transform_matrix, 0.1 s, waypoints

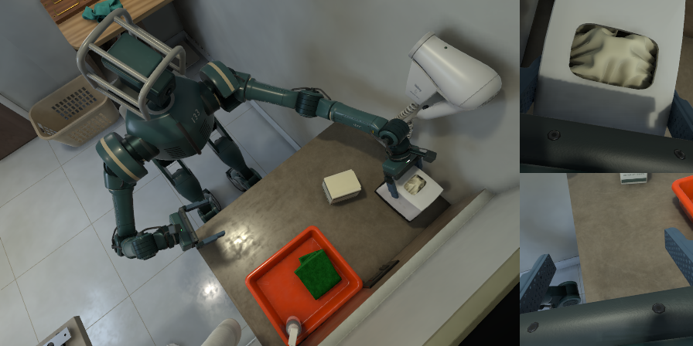R 399 -104 195, 15 89 -43, 99 -15 3, 110. L 716 442 163, 59 0 -81, 1 -100 1, 105. Base. Camera 701 -39 1047, -35 16 -92, 64 76 -11
right matrix: 0.033 0.988 0.150 0.399 0.425 -0.150 0.893 -0.104 0.904 0.034 -0.425 0.195; gripper: 0.110
left matrix: 0.810 0.010 0.586 0.716 0.012 -1.000 0.001 0.442 0.586 0.007 -0.810 0.163; gripper: 0.105
base: 0.000 0.000 0.000

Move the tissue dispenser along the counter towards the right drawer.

right matrix: 0.033 0.988 0.151 0.398 0.425 -0.150 0.893 -0.104 0.904 0.035 -0.425 0.195
left matrix: 0.809 0.009 0.588 0.693 0.013 -1.000 -0.002 0.410 0.588 0.009 -0.809 0.231; gripper: 0.090
